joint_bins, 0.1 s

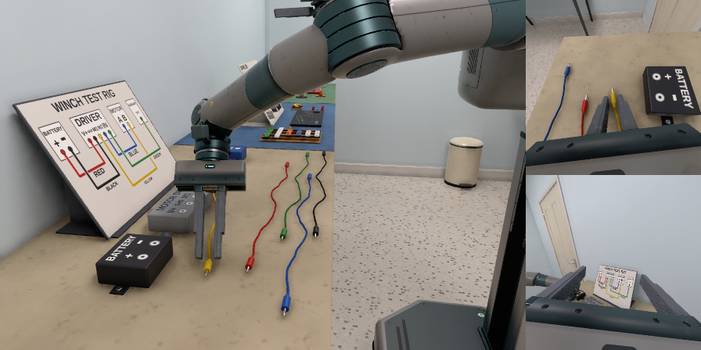R joints 69 58 -51 140 39 -46 -112, 591 -117 1267, 74 66 -7, 63 -73 -25, 128. L joints 86 43 -115 78 68 -92 -37, 637 519 826, -13 60 -79, 98 21 0, 21. Torso joints 711. Camera 410 1128 1187, 20 -93 -32, -98 -21 0

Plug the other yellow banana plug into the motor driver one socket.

128 128 128 128 128 128 128 255 128 128 128 128 128 128 128 42 128
